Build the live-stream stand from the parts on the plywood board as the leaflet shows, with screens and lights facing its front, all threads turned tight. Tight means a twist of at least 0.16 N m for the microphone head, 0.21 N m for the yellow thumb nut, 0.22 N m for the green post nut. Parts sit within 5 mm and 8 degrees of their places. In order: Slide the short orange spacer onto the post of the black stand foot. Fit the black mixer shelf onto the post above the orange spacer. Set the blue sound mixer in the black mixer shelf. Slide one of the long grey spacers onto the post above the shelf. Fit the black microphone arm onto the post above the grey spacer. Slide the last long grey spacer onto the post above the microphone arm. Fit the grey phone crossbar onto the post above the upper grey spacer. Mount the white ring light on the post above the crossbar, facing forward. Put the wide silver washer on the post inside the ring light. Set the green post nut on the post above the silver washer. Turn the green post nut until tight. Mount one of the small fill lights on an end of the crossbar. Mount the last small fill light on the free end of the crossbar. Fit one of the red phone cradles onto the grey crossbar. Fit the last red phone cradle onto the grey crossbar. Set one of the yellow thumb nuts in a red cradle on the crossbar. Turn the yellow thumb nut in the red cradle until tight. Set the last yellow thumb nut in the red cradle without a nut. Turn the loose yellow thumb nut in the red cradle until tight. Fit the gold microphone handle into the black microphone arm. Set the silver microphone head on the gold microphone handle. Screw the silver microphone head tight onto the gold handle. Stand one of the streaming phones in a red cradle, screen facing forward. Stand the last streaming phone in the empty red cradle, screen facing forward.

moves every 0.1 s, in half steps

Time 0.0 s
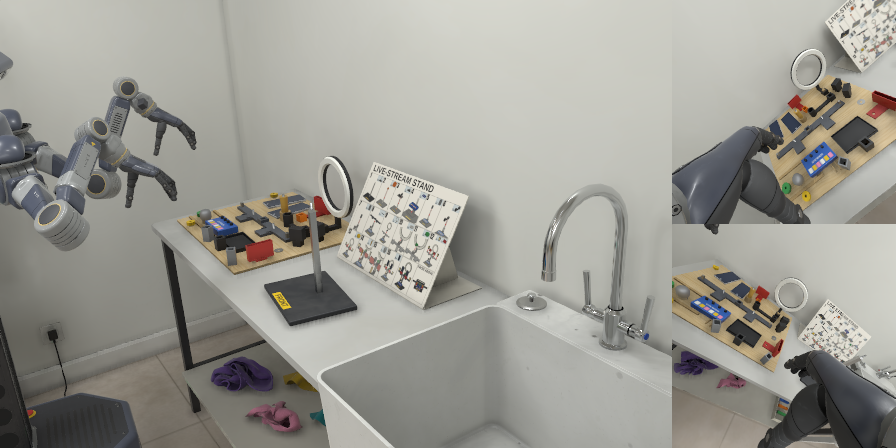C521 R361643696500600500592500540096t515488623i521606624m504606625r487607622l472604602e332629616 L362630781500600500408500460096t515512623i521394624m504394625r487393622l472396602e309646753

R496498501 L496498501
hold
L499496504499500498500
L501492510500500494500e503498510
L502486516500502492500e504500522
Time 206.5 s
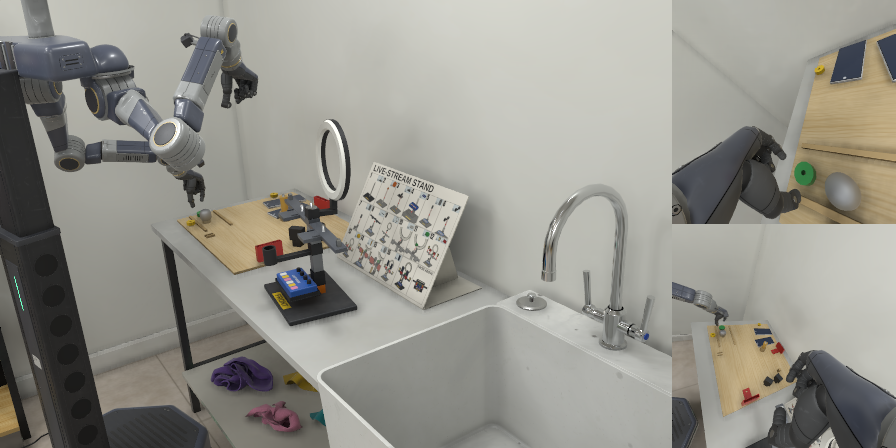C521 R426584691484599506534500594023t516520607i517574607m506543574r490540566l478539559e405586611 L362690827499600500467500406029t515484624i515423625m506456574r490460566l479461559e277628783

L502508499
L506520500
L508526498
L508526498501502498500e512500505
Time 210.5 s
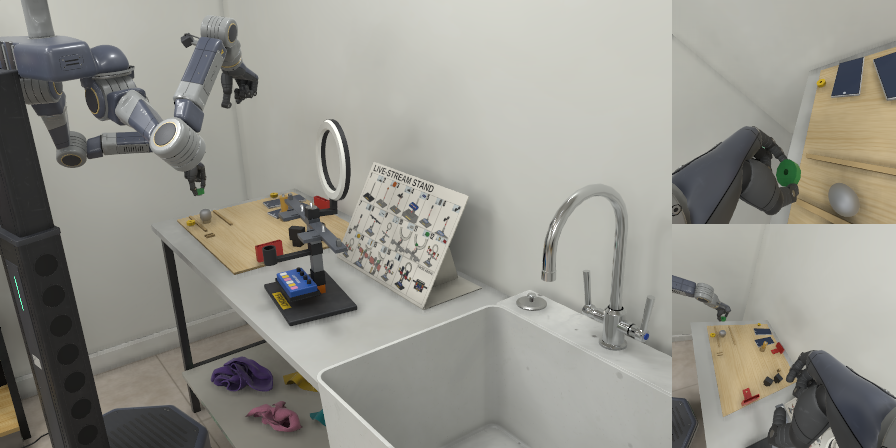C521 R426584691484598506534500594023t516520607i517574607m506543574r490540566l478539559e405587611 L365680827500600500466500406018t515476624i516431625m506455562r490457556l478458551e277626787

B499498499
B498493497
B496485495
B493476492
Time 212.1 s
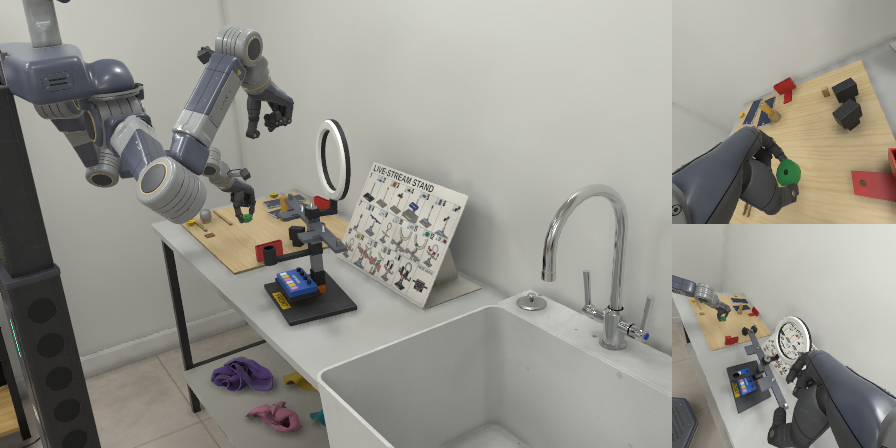C521 R454584601485598509550500586023t516520607i517574607m506543574r490540566l478539559e420587526 L418679745500600500450501413018t515476624i516431625m506455562r490457556l478458551e324626721

B483448481
B485453483
B487458485
B489464488
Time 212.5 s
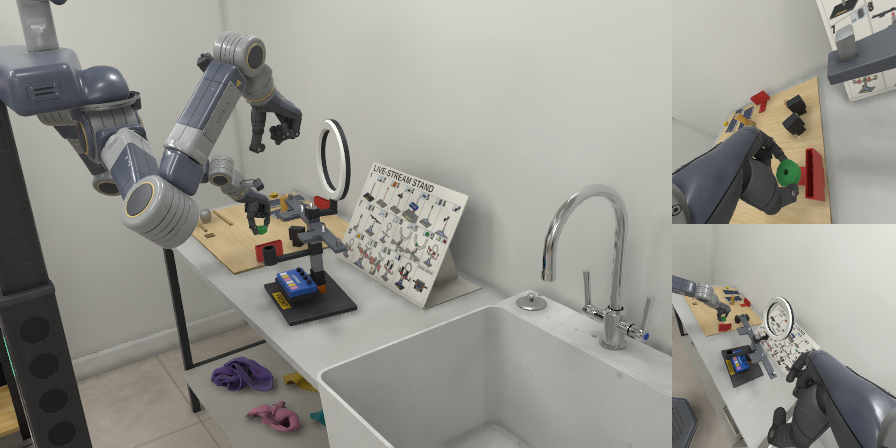C521 R459584573485598510555500584023t516520607i517574607m506543574r490540566l478539559e421587500 L431679719500600501446501416018t515476624i516431625m506455562r490457556l478458551e336626700

Lt502486497 B491472490
B494479493
B496487496
R495498505
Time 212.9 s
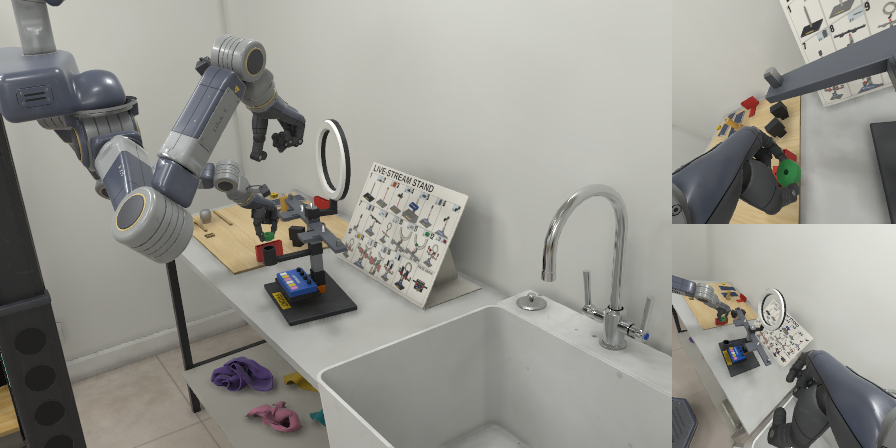C521 R461584560486598510557500582023t516520607i517574607m506543574r490540566l478539559e421586489 L436679707500600501444501417018t516476624i516431625m506455562r490457556l478458551e341626690

hold
hold
hold
hold
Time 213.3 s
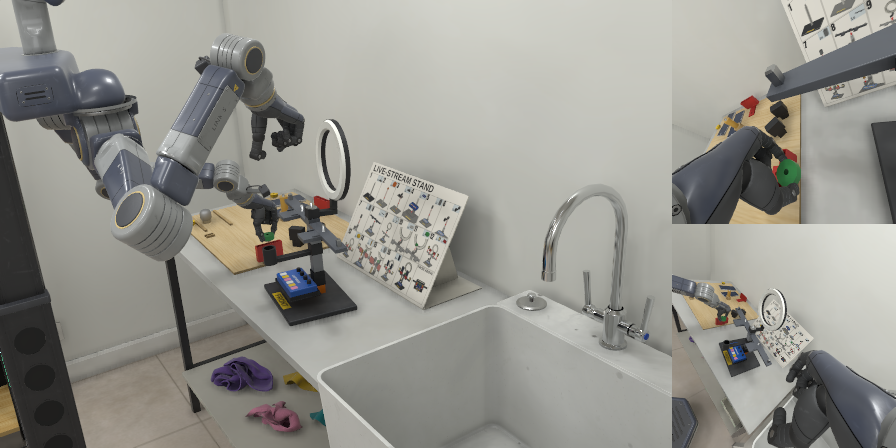C521 R461584562486599509557500582023t516520607i517574607m506543574r490540566l478539559e421587489 L436680708500600500444500417018t516476624i516431625m506455562r490457556l478458551e341626690

hold
hold
hold
hold
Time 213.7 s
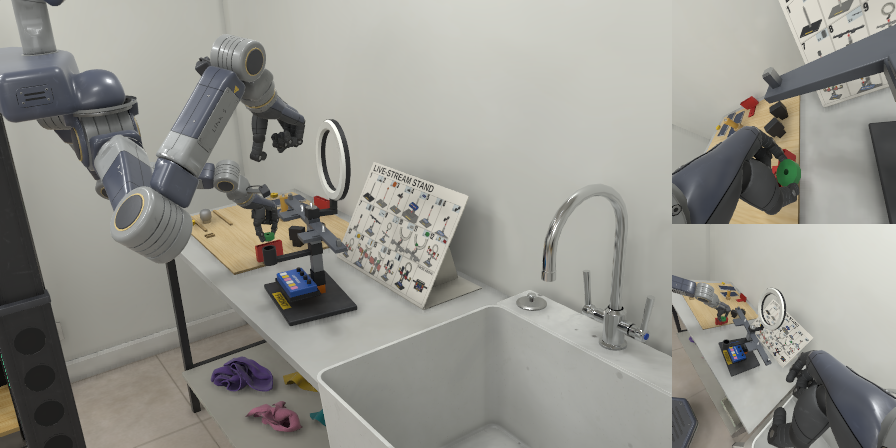C521 R461584560486598510557500582023t516520607i517574607m506543574r490540566l478539559e421587489 L436679707500600500444501417018t516476624i516431625m506455562r490457556l478458551e341626690

L496482501500498500500
L498464499500496500500
L496444495500494500500
L495432491500492500500
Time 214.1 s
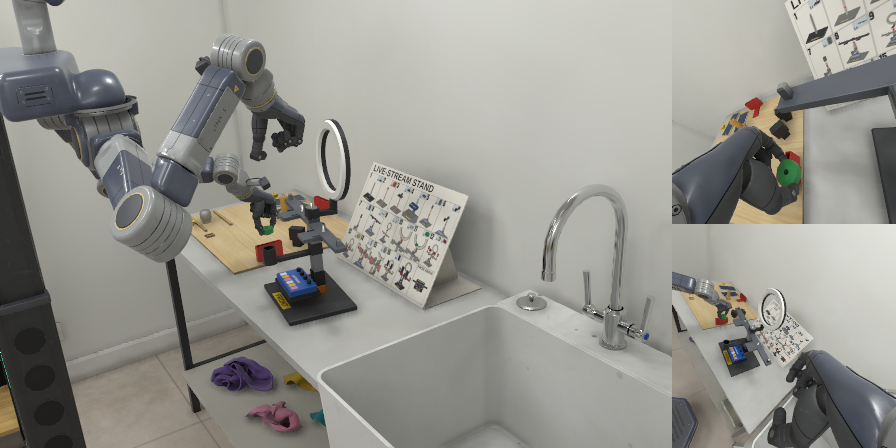C521 R461584561486598510557500582023t516520607i517574607m506543574r490540566l478539559e421587489 L436672707500600500446501416018t516476624i516431625m506455562r490457556l478458551e342625691

L492432488500492500500e515484517
L491438484500490500500
L490448478500490500500
L488456472500492500500
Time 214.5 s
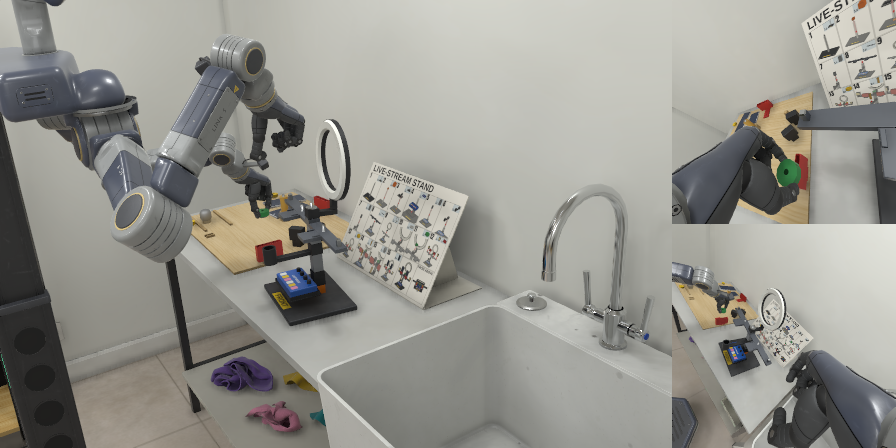C521 R461584561486598510557500582023t516520607i517574607m506543574r490540566l478539559e421587489 L434659703501600501453501412018t516476624i516431625m506455562r490457556l478458551e344623693

L486464463500490500500
L485472454501488502500
L488478449501488502500
L494480448498490501500e531498493
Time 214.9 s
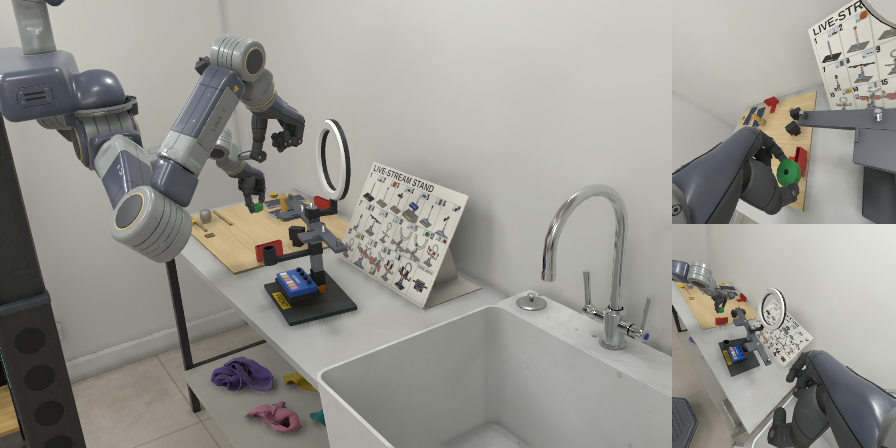C521 R461584561486598510557500582023t516520607i517574607m506543574r490540566l478539559e421587489 L432652694500600501460501408018t516476624i516431625m506455562r490457556l478458551e348624692

L504478445498488501500e543492492
L513476442500486500500e559490488
L525472439500486500500e574486482
L532470437501484502500e583480477
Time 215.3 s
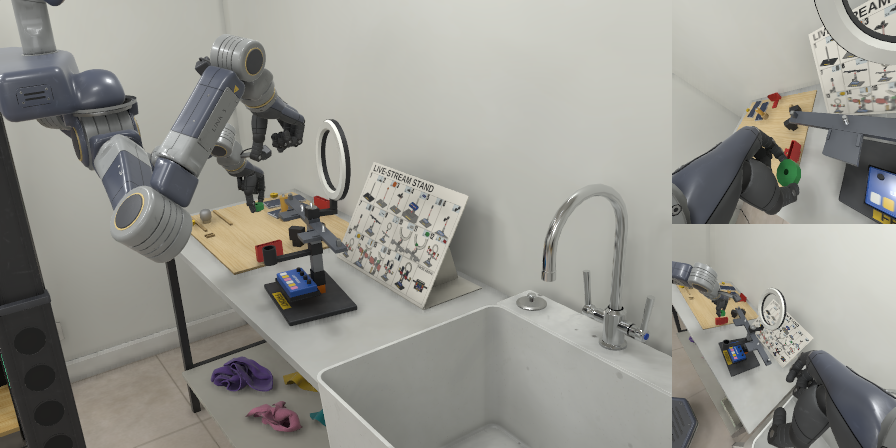C521 R461584561486598510557500582023t516520607i517574607m506543574r490540566l478539559e421587489 L435647681501600501469501405018t516476624i516431625m506455562r490457556l478458551e360622689

L542470441501484502500e589460484
L547470445500486500500e594420509
L550470455500486500500e590406510
L554472464500486500500e580422488
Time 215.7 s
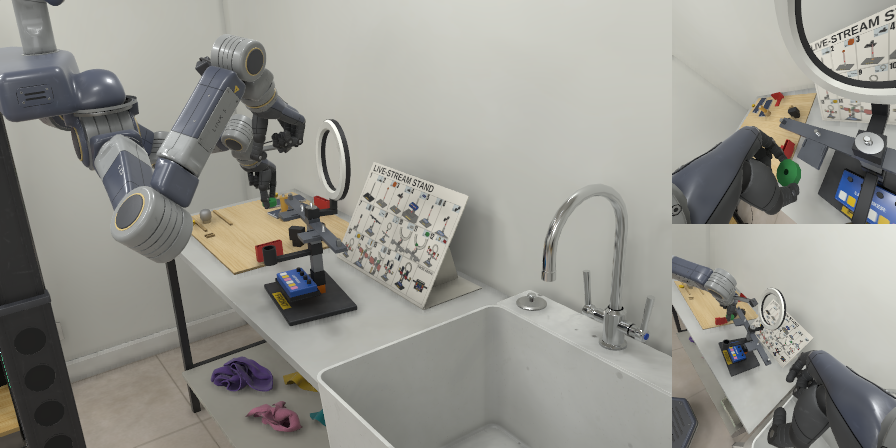C521 R461584561486598510557500582023t516520607i517574607m506543574r490540566l478539559e421587489 L446641669500600502481501402018t516476624i516431625m506455562r490457556l478458551e381607688

L559476473498488499500e567440473
L561478481498488499500e558454463
L565478488500490500500
L566480492500492500500
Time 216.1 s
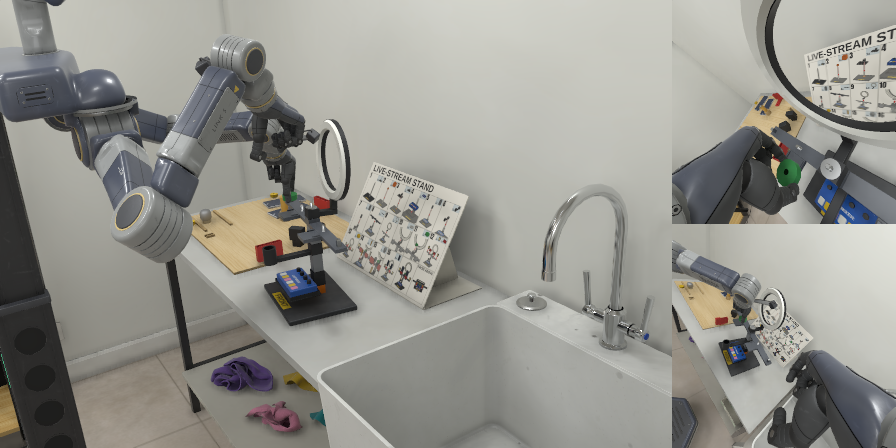C521 R461584561486598510557500582023t516520607i517574607m506543574r490540566l478539559e421587488 L460636664499600501490501400018t516476624i516431625m506455562r490457556l478458551e394596680

L553484496499494498500
L535490499499496498500
L515494500t500486497
hold
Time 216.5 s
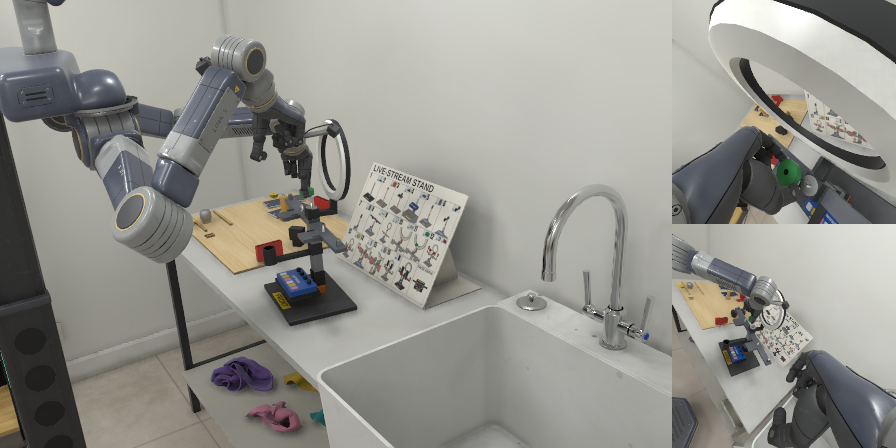C521 R461584561486598510557500582023t516520607i517574607m506543574r490540566l478539559e421587488 L469634663499600500494500400018t516476624i516431625m506455562r490457556l478458551e400591674

hold
L497500503
L498500501
hold
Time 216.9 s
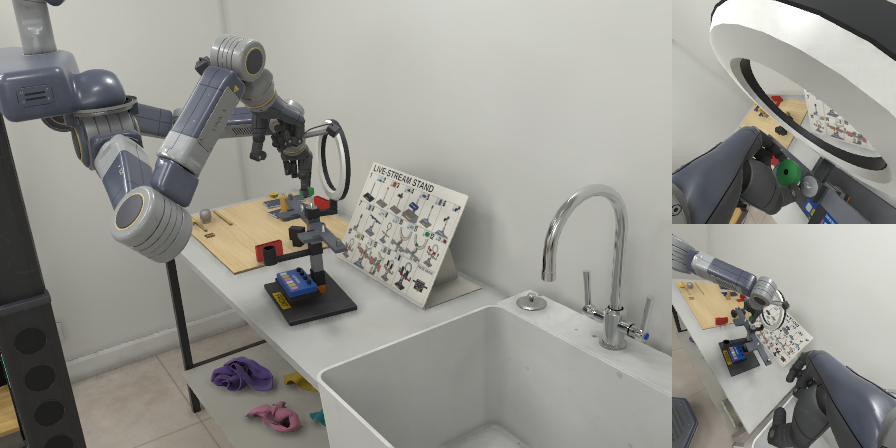C521 R461584561486598510557500582023t516520607i517574607m506543574r490540566l478539559e421587489 L469634663500600501493501400018t516476624i516431625m506455562r490457556l478458551e400591674

hold
L498498494
L503500489
L506502484
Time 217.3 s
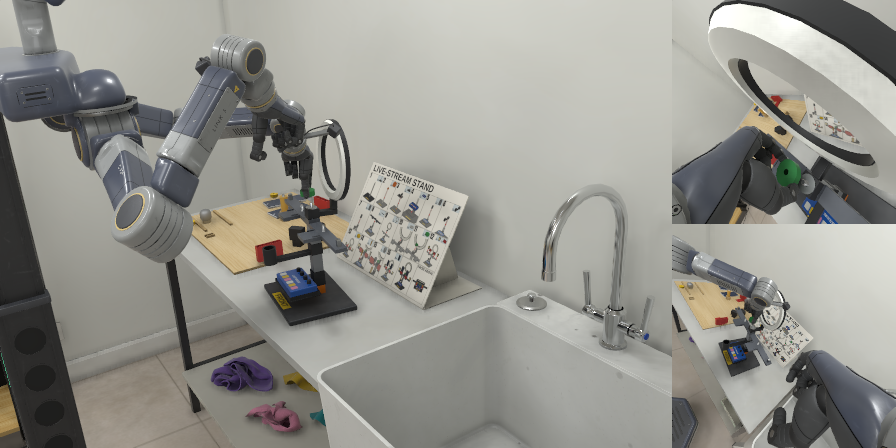C521 R461584561486598510557500582023t516520607i517574607m506543574r490540566l478539559e421587489 L470634662499600501494501400018t516476624i516431625m506455562r490457556l478458551e400591672

L505504482
L503506487
L502508491
hold
